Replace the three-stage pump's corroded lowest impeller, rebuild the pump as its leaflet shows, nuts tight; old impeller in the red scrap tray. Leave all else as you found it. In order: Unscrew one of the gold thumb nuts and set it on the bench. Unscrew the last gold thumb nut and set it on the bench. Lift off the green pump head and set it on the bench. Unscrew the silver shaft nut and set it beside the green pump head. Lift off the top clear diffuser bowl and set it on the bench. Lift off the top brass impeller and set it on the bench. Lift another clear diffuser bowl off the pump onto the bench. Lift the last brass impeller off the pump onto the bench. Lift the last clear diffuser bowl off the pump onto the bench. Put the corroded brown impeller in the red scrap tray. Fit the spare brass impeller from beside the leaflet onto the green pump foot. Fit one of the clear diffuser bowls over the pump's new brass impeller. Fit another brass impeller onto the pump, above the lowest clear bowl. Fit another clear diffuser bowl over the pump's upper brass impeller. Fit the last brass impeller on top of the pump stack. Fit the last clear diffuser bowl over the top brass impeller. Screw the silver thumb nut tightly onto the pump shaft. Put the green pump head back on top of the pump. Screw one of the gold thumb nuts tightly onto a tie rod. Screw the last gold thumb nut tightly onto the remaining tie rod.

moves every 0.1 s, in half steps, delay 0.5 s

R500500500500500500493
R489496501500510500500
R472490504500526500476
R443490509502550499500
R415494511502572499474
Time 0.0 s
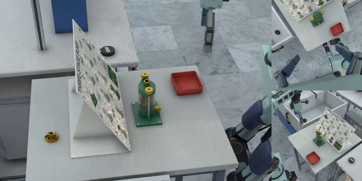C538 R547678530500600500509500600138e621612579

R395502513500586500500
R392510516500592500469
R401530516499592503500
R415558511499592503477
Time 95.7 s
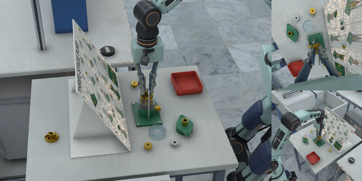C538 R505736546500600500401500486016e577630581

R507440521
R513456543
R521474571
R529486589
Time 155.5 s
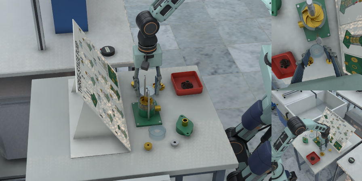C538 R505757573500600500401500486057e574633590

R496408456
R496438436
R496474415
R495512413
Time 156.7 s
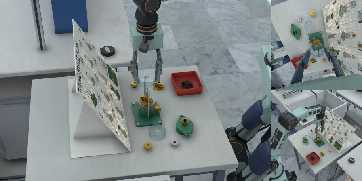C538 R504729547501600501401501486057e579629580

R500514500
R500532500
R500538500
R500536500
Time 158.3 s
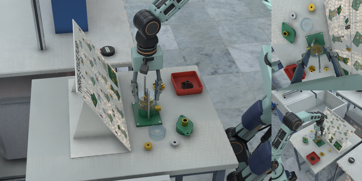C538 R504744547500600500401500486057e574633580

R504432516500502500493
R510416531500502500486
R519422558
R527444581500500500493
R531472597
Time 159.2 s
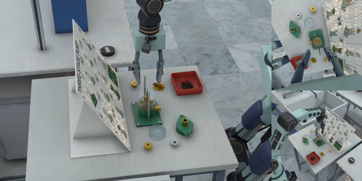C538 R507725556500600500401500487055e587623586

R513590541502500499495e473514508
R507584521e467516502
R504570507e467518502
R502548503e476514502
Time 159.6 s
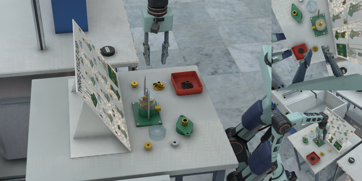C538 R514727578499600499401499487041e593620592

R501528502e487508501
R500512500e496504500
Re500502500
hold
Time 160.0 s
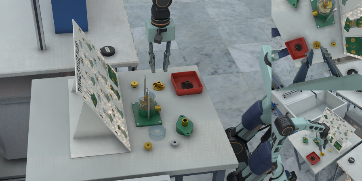C538 R517745586500600500401500487032e587624594

hold
hold
R500510500
R500520500
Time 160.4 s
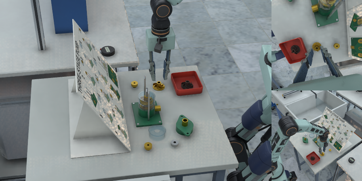C538 R517751586500600500401500487032e585625594

R500526500
R500526500
R500520500
R500512500
hold
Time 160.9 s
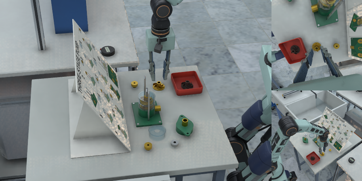C538 R517752586500600500401500487032e584626594

hold
R500500500498500501475
hold
hold
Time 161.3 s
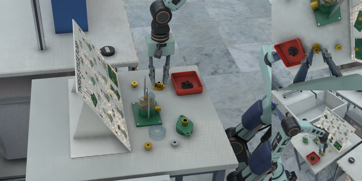C538 R517757586500600500401500487032e581628594

hold
R500502500
hold
hold
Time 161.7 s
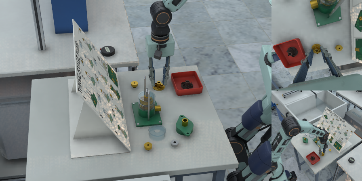C538 R517758586500600500401499487030e581628595

hold
R500482500
R500458500
R498428497
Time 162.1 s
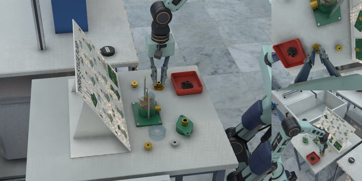C538 R517758586499600500401499487016e581628595

R498408492
R495396482
R492396473
R484406454
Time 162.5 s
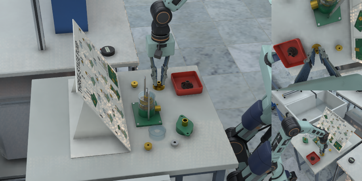C538 R517755586500600500401499487016e584626595

R477420435
R471448415
R469476403
R468498397
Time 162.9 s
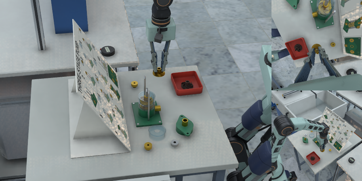C538 R516734583499600500401499487016e594620592

R469510403500500500500
R475522422
R481532446
R491532475
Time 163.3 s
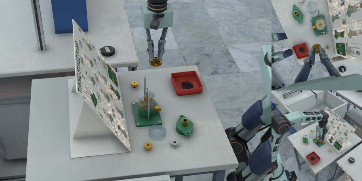C538 R511719568500600500401500487016e591621587

R497522495
R500512500
hold
hold
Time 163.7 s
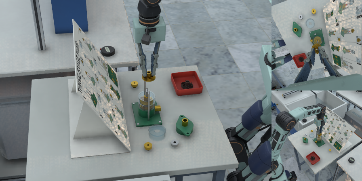C538 R505723548501600500401501487016e582627581

hold
R501508502500498500500
R501518502
R500522500
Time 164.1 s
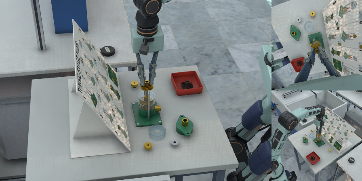C538 R504727546500600500401500487016e580628581

R500522500
R500526500
R500528500
R500524500
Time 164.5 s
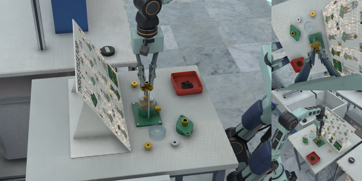C538 R504729547500600500401500486016e580628581

R500514500
R500506500
R500502500
hold
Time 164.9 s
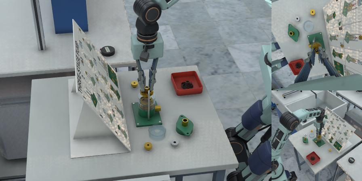C538 R504735546500600500401500486016e578630581

hold
R500500500500500500513
hold
hold
hold
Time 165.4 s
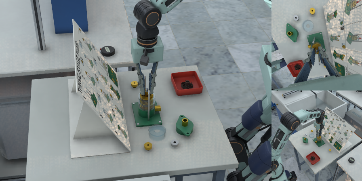C538 R504736547500600500401500486016e577630580

R501492497500500500503
R502476495
R507468476500500500511
R517470445
R526486419502500499518
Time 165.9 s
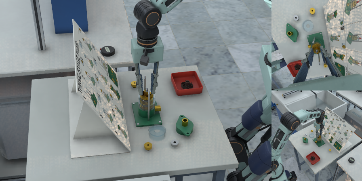C538 R504737547500600500401500486029e577630580

R529506408
R526534415500500500519
R520562436
R514576460498500501513
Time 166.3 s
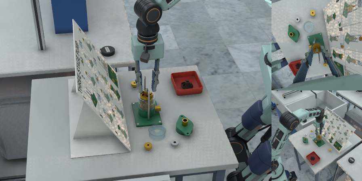C538 R506731543500600500401500486043e579629578

R507572480
R503554494
R502536499
R498518501
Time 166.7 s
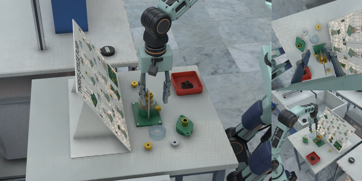C538 R511735524500600500401500486067e577632570

R498508501500500500500
hold
hold
hold
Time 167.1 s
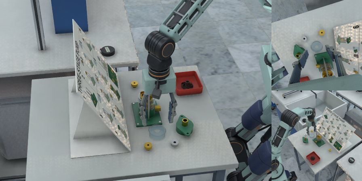C538 R513749520500600500401500486074e573636567

hold
R500512500
R500528500
R500536500
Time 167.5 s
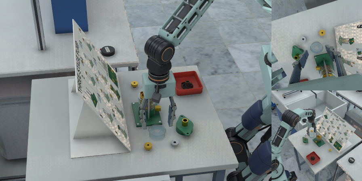C538 R513751520500600500401500486075e573637567

R502534499
R502526499
R500516500
R500508500
hold
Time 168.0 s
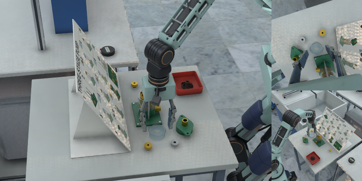C538 R512756520500600500401500486074e571639566

hold
R500500500500500500470
hold
hold
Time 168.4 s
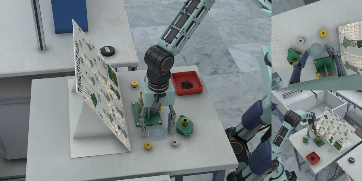C538 R513760520500600500401500486074e570640566

hold
hold
hold
hold
hold
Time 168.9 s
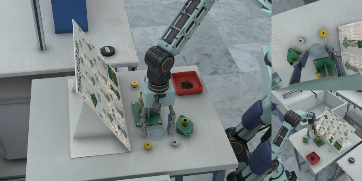C538 R513760520500600500401500486062e570640566

R500480500
R500456500
R499428503
R498406505
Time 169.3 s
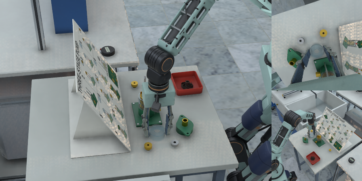C538 R513760520500600500401500486057e570640566

R496392509
R494392515
R491398528
R485410547
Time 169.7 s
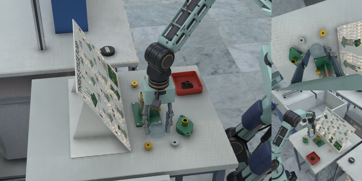C538 R513753520500600500401500486057e573636567

R479440569
R473476584
R472512585
R476536573
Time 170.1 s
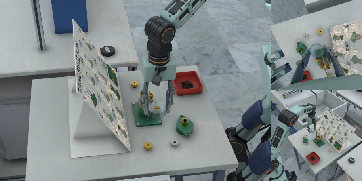C538 R512730523499600500401499486057e580629572

R486554545
R495560516
R499548503
R500528500
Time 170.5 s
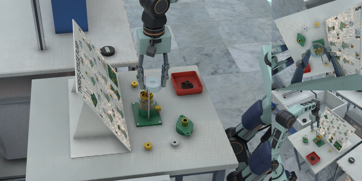C538 R507720538500600500401500486057e582627579

R501512502e498500492
R500504500
hold
hold
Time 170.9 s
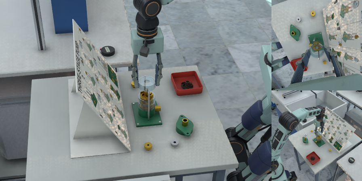C538 R504731547500600500401500486057e579629581

R500510500
R500520500
R500520500
R500514500
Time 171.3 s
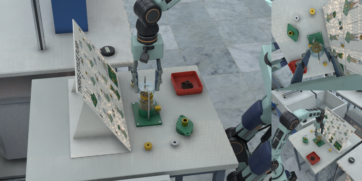C538 R504734547500600500401500486057e579629580

R500510500
R500508500
hold
hold
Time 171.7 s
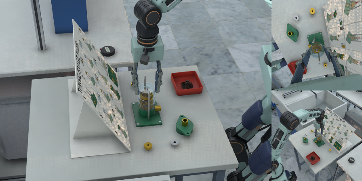C538 R504737547500600500401500486057e577630580

hold
R500500500500500500514
hold
hold
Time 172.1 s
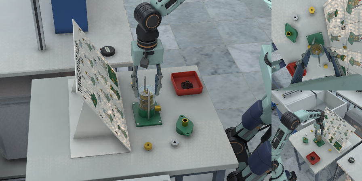C538 R504739546500600500401500486057e577630579

hold
R500492500
R500476500
R508464489500496500495
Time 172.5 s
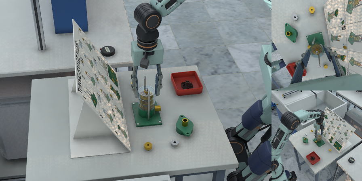C538 R504739546500600500401500486069e577630579

R520460466500490500500
R533466440500484500488
R546478422500482500500
R551492414499480498492
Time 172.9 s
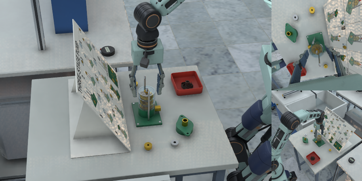C538 R504737546500600500401500486072e578630580

R552502412499480498500
R549518415500480500492
R547534419500480500500
R538554433500482500492
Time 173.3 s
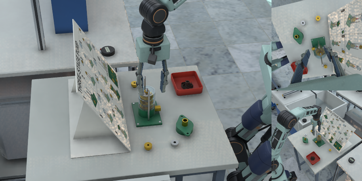C538 R511729535499600500403499476060e582627576

R528572452500482500500
R519576469499482498496
R508566486497486499500
R503550496498490501500
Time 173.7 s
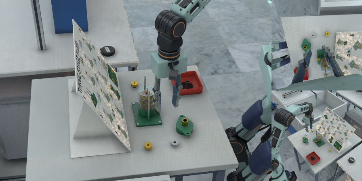C538 R522733516500600500408500461046e583628569

R500532500
R501516497
R500506500
hold
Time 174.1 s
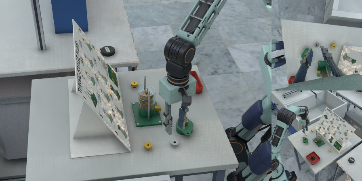C538 R527749509500600500413501450036e578633564

hold
hold
hold
R500510500
